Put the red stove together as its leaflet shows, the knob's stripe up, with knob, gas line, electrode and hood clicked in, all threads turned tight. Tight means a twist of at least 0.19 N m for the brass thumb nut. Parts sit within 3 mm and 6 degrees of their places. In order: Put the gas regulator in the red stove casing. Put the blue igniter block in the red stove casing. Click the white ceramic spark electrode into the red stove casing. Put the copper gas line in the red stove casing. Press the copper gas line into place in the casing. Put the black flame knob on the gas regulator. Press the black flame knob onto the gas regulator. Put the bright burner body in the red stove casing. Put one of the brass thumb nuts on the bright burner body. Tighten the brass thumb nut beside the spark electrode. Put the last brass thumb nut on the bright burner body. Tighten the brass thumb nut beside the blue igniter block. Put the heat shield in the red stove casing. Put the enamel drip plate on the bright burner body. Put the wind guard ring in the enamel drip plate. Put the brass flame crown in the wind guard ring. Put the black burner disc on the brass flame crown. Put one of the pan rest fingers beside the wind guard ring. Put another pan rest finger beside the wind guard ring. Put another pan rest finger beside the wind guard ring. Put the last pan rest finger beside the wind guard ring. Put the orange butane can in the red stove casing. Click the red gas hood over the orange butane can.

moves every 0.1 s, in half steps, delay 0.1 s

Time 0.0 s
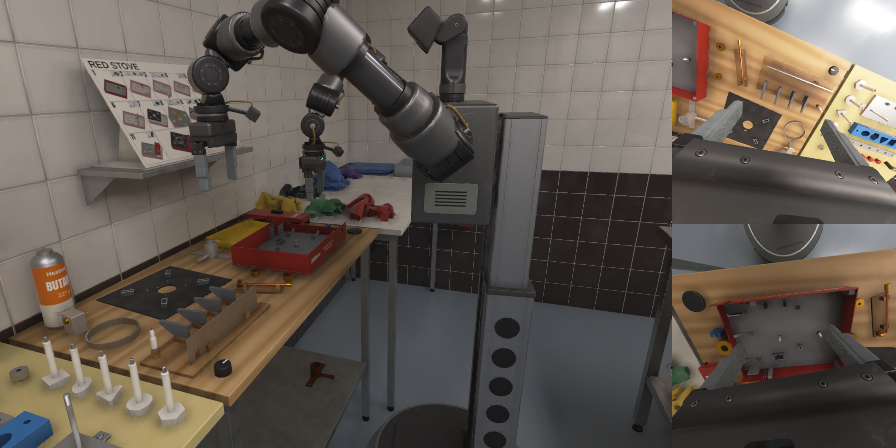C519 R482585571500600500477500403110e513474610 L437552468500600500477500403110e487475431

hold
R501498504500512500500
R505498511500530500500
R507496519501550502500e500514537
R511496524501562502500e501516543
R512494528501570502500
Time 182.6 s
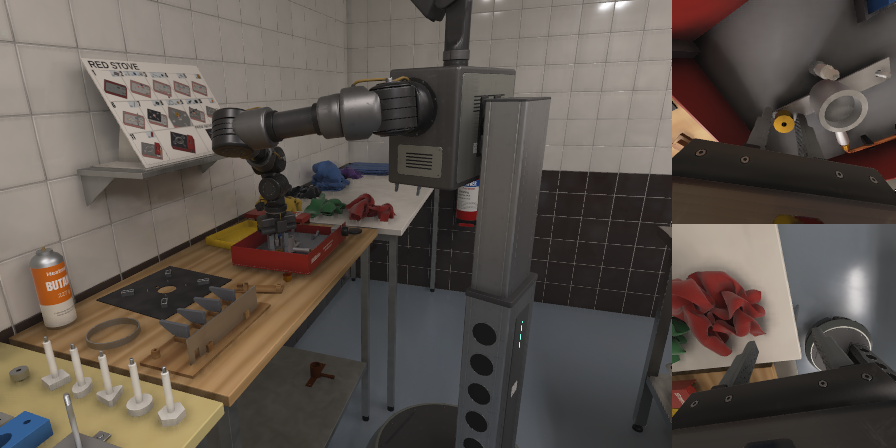C519 R568605660492598515593513466076e621512677 L452628555500600500574500567032e438530503

L500498500500372500500
L500500500500374500500e501514496
L499500498500374500500
L500500500500372500500e501500504
L500500500500374500500
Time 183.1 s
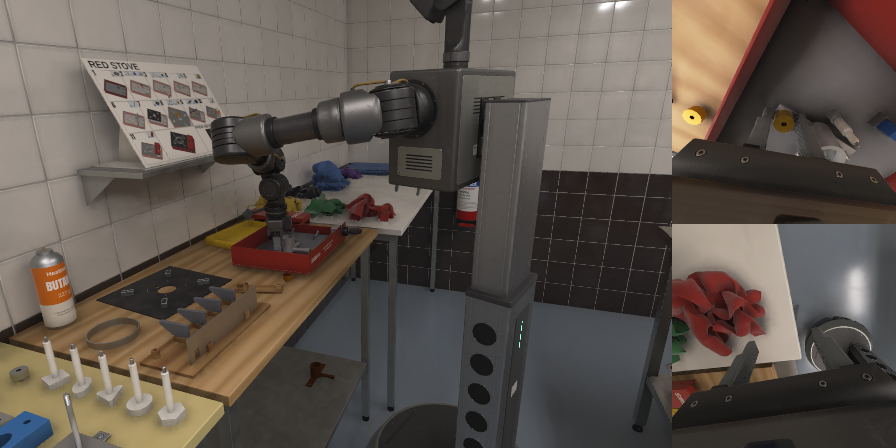C519 R568605660492598515593513466076e621512677 L452627555500600501475499597032e438534502

L500500500500374500500e501502504
L500500500500372500500e501500502
L500500500500372500500
L500500500499374498500e501498502
L501502498499374498500e499494504
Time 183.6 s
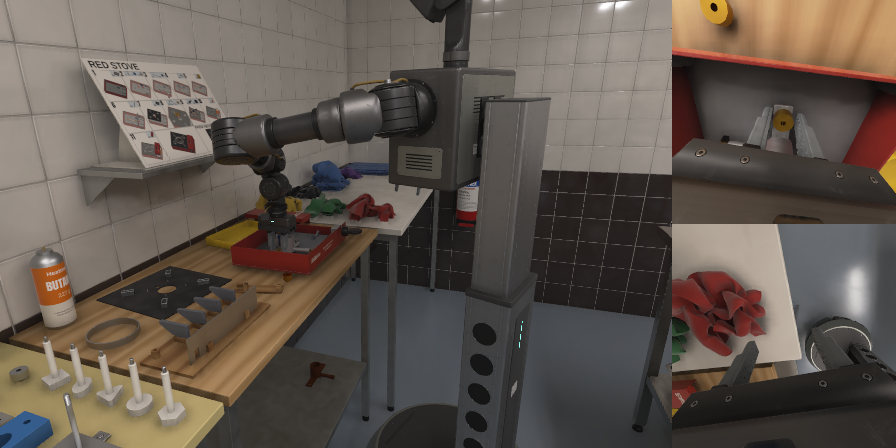C519 R568605660492598515593513466076e621512677 L452628555499600500403499524032e438534502

L500498500500374500500
L502498499500374500500
L500498500500380500500e500500500
L500500500500420500500
L500500500500464500500
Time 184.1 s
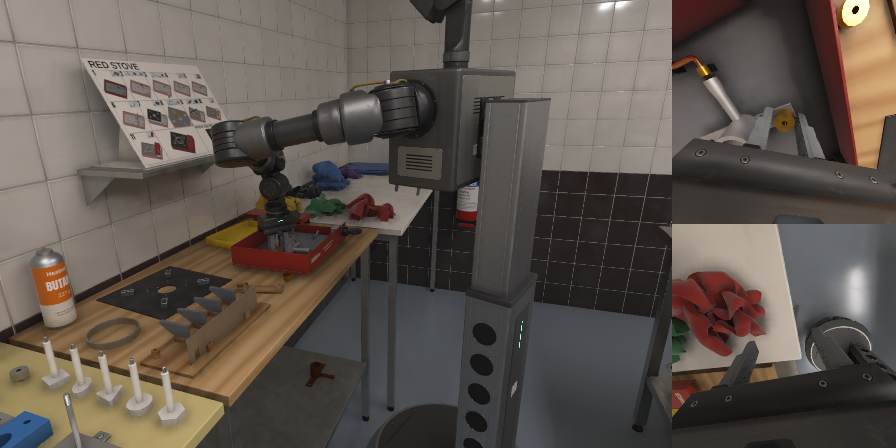C519 R568604660492598515593513466076e621512677 L452627555500600500430500428032e438534502

hold
hold
hold
L500500500500546500468e499488502
L500500500500592500500
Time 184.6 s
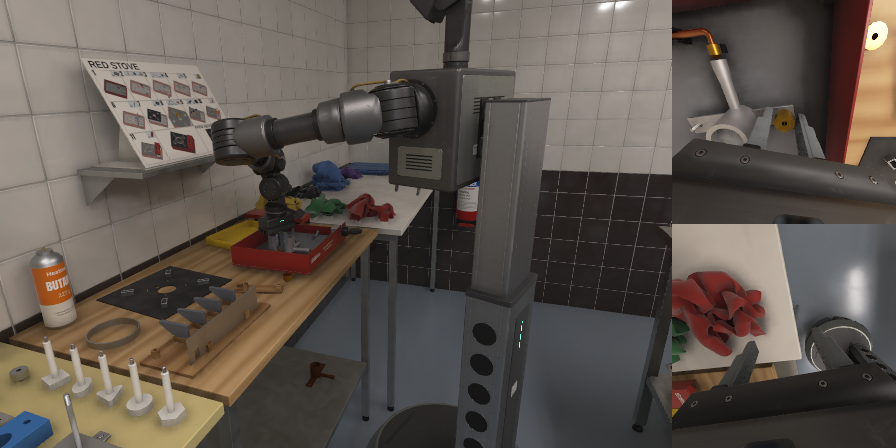C519 R568605660492598515593513466076e621512677 L452628555500600500435500424032e438533502

L500498500500620500500
L500500500500620500500e499476511
L500500500500622500500
L500500500500620500500
L500500500500622500500
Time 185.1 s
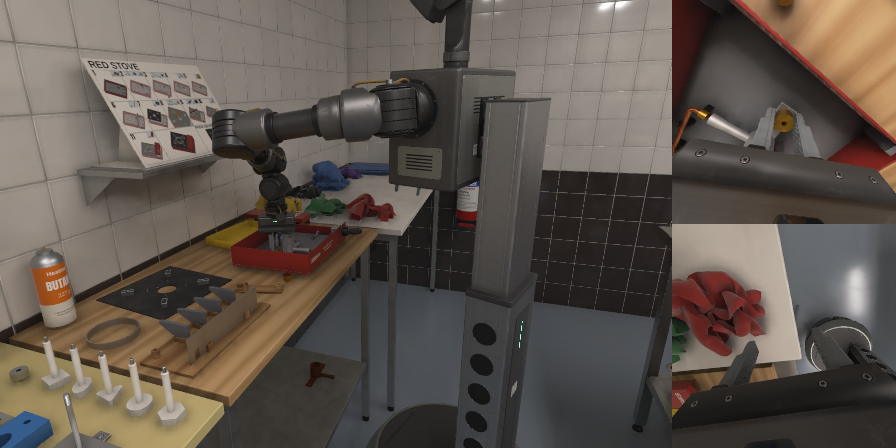C519 R568605660492598515593513466076e621512677 L452628555500600500401500513025e438528505

L500500500500622500500e500478508
L500500500500622500500
L498500501500622500500
L498500501500622500500e501476512
L498500501500622500500
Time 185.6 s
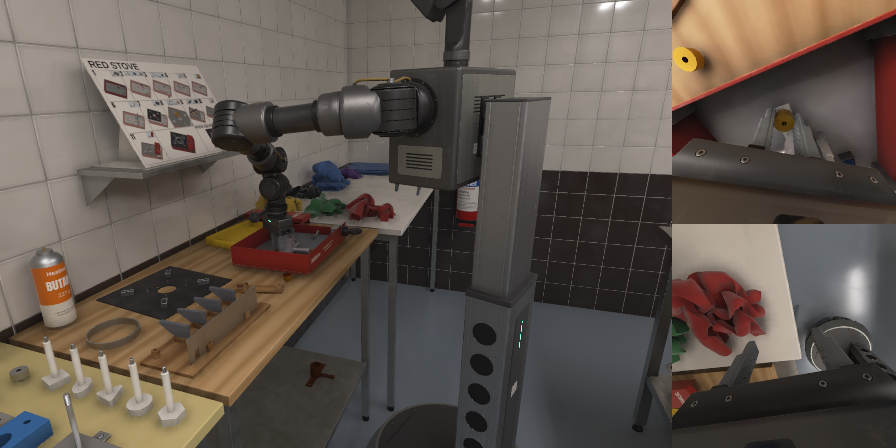C519 R568605660492598515593513466076e621512677 L452628555500600500460500592025e438523507

L498500501500622500500
L498500501500622500500e501494502
L498500501500622500500
L498500501500620500500e501498502
L498500501500620500500e501498502
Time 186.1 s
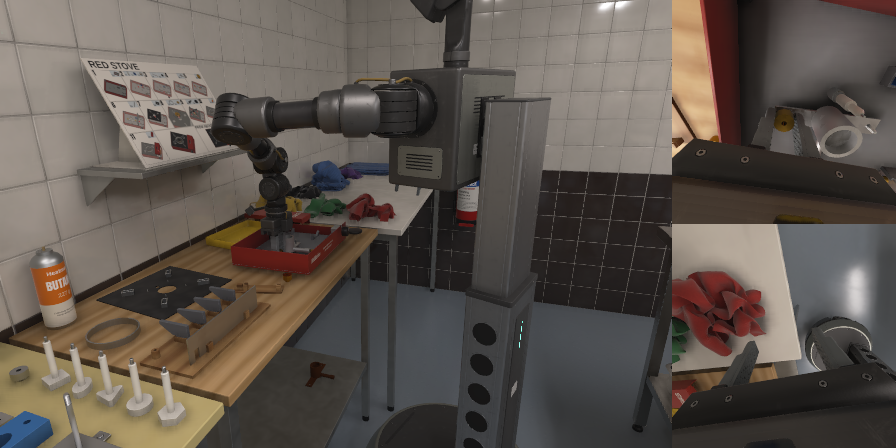C519 R568604660492598515593513466076e621512677 L452628555500600500559500581025e438521509

L498500501500616500500
L499500502500590500500e501502502
L499500502500562500500
L499500502500546500500e499510496
Re500496500 L499500502500542500500
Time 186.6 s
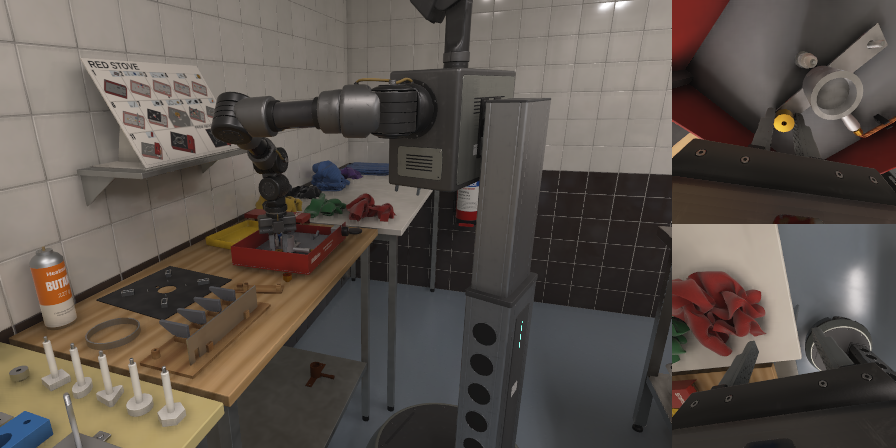C519 R568604660492598515593513466076e621512677 L452628555500600500598500517025e438521509

L501500502500540500500
L501500502500538500500
L500500500500530500500
L500500500500522500500
L500500500500516500500
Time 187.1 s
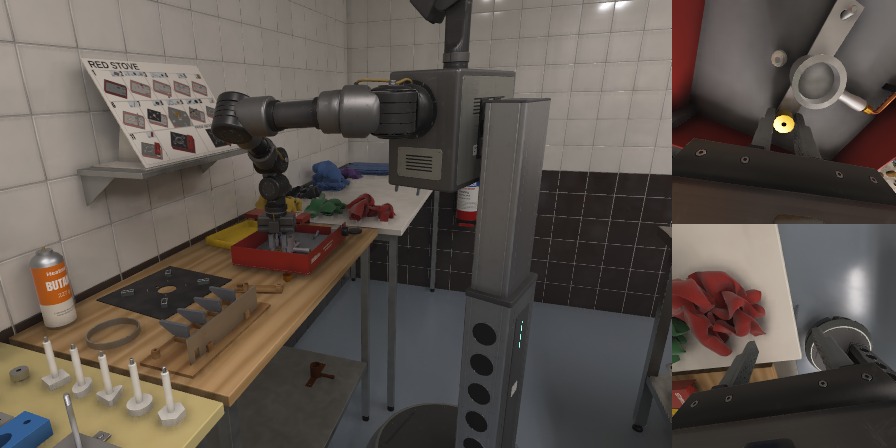C519 R568605660492598515593513466076e621512677 L452628555500600500599500488025e439520509

L500500500500514500500
L500500500500514500500
L500500500500516500500e498508494
L500500500500524500500
L499500498502534499500
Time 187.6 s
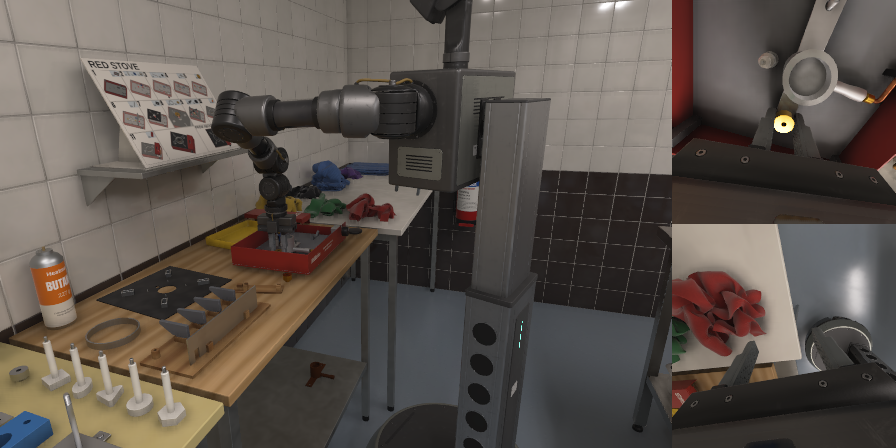C519 R568605660492598515593513466076e621512677 L452628555500600500597500475024e438521509

L499500498500540500500
L499500498500540500500
L499500498500540500500
L498500499500540500500
L500500500500488500500
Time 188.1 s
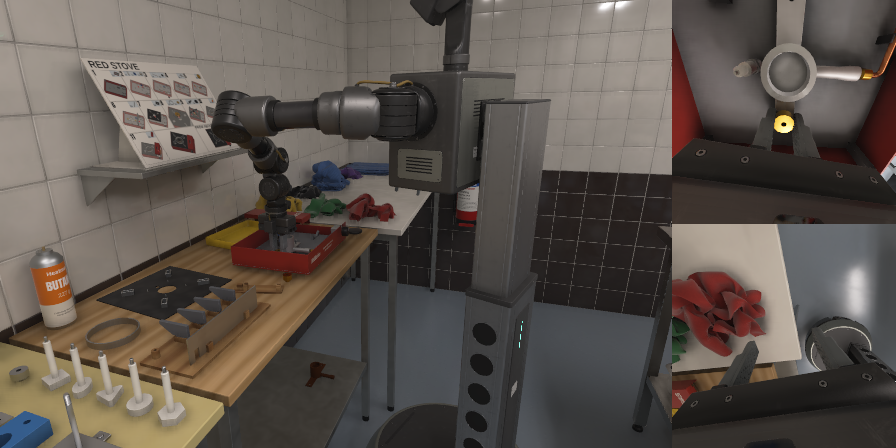C519 R568605660492598515593513466076e621512677 L452628555500600500584500446024e439520510

hold
hold
hold
hold
L500500500500498500523
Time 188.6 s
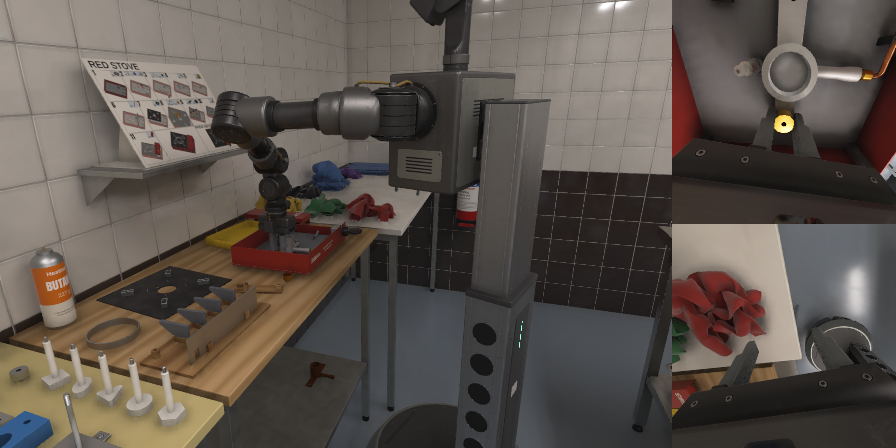C519 R568605660492598515593513466076e621512677 L452628555500600500588500452023e438520509

hold
hold
hold
hold
hold
L500488500
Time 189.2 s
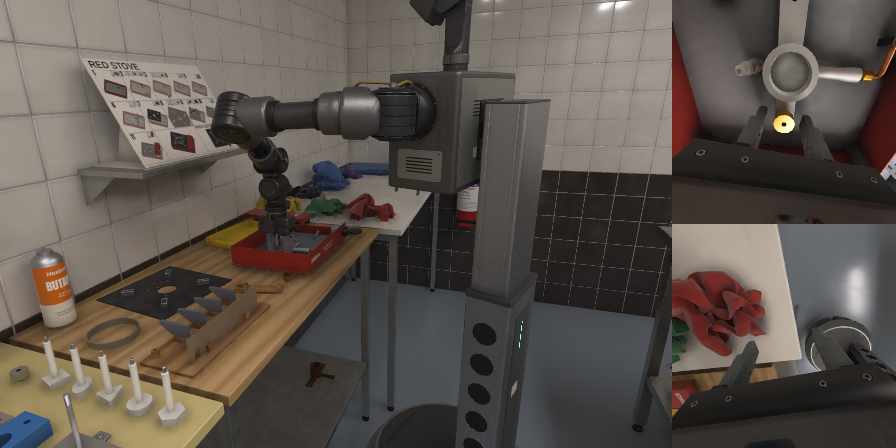C519 R568605660492598515593513466076e621512677 L452628555500600500588500453046e438520509

L500464500
L503440487500496500500
L509428456500486500500
L516432423500472500500
L519440393500460500500e487456400
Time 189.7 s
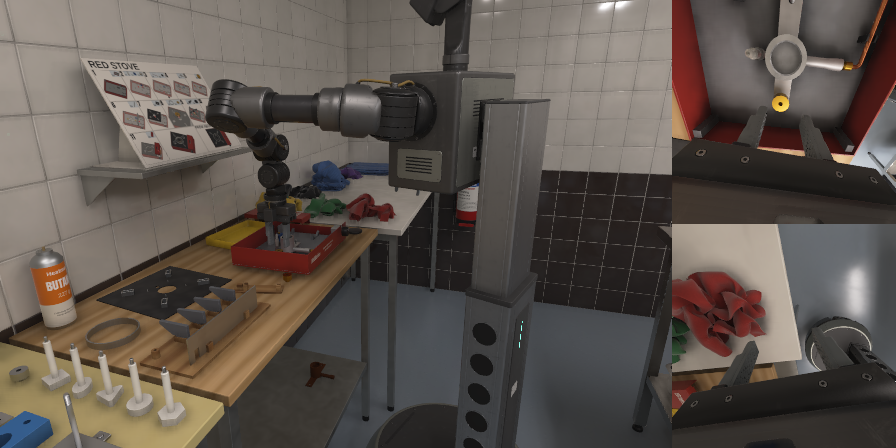C519 R568605660492599515593513466076e621512677 L454615548500600500592500461046e437511500

L522468382499450498500e490474393
L523508388499444498500e493520398
L525546410498442499500e495562419
L526570443498448501500e497574457
L522572473500460500500e498560494
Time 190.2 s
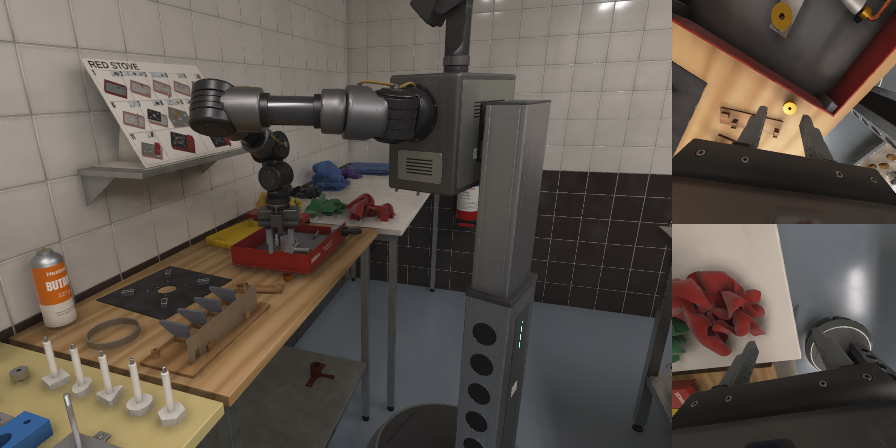C519 R568604659492598515593513466076e621512677 L460618525500600500600500505046e435517479

L518568491500474500500e501548510
L512552497500486500500e502542508
L504522501
hold
L500500500500500500500
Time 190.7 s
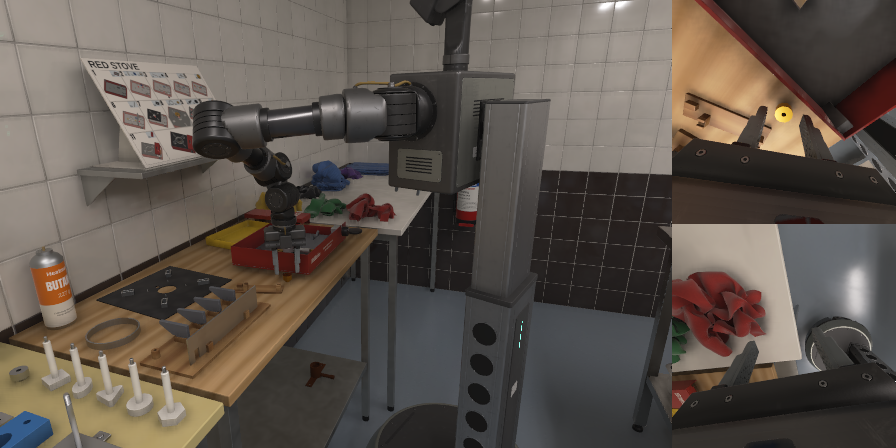C519 R568605660492598515593513466076e621512677 L462628523500600500598500518046e435525480

hold
hold
L500512500500502500500
L500524500
L499528498500502500500
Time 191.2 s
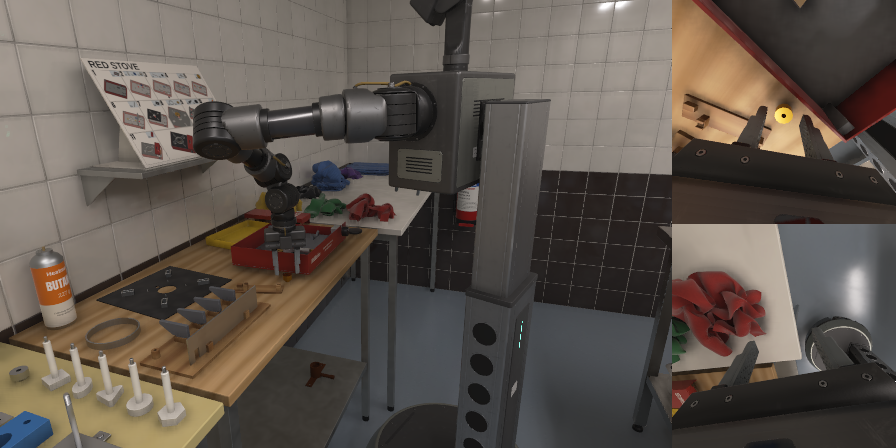C519 R568605660492598515593513466076e621512677 L462630523500600500599500517046e435527480

L500522500
L500512500
L500504500
hold
hold
hold
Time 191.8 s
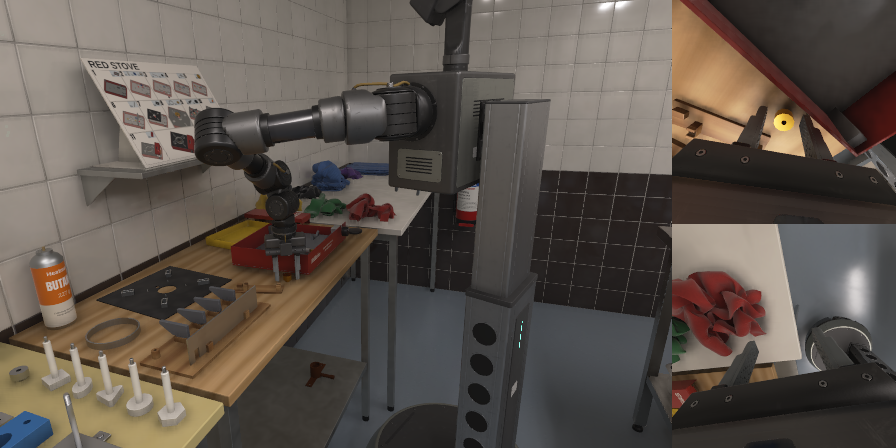C519 R568605660492598515593513466076e621512677 L462633523500600500599500517046e435529481

L500500500500500500460
L500500500500500500460
L500500500500500500460
hold
L500500500500500500469
hold
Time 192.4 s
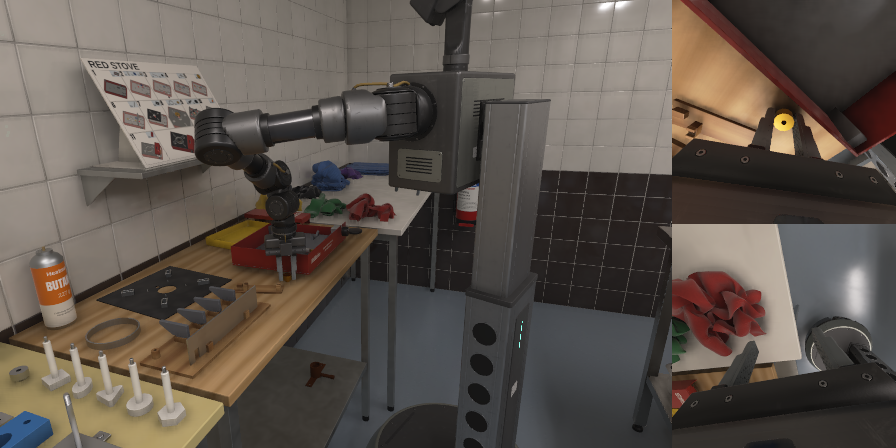C519 R568605660492598515593513466076e621512677 L462633523500600500599500517025e435529481

L499488498500496500500
L497466497500490500500
L495450495500476500500
L492450492500458500500
L487456491500442500500
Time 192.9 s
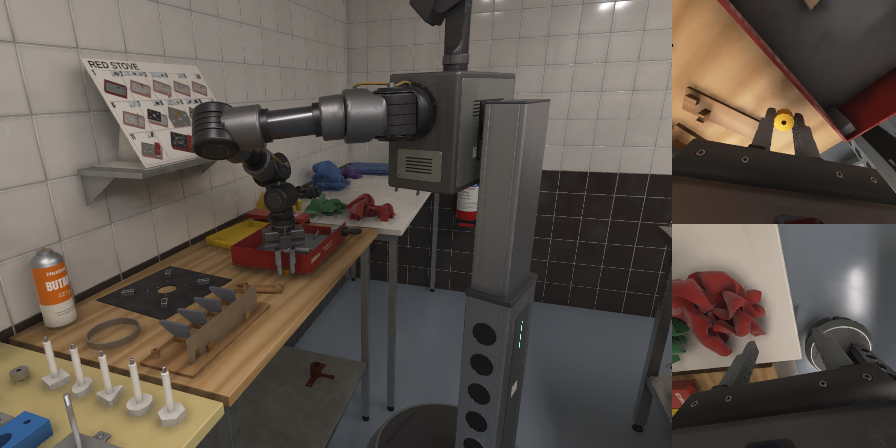C519 R568605660492598515593513466076e621512677 L461626523500600500595500532025e435524478

L485460492500432500500
L484460496500428500500e498468486
L487462499500426500500
L489464507500426500500
L492466515499426498500
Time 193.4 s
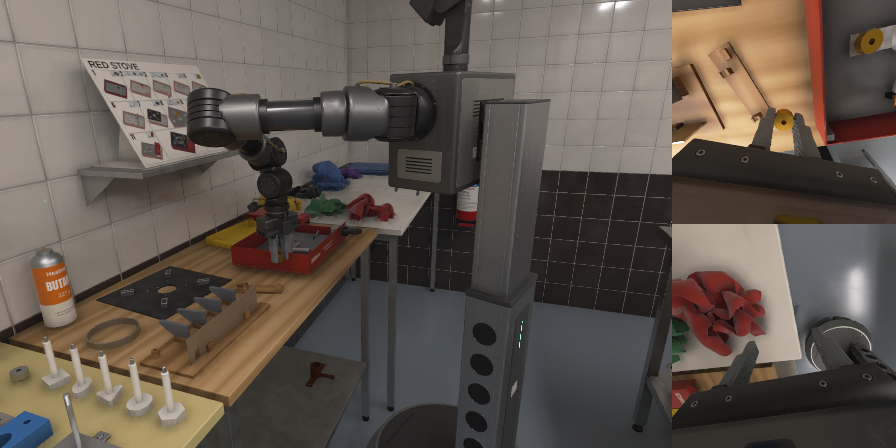C519 R568605660492598515593513466076e621512677 L458616522500600501560500580025e435517474

L491468521498426499500
L493470527498424501500
L497472534498426501500e499480535
L497474544500426500500e498476538
L502476551500426500500
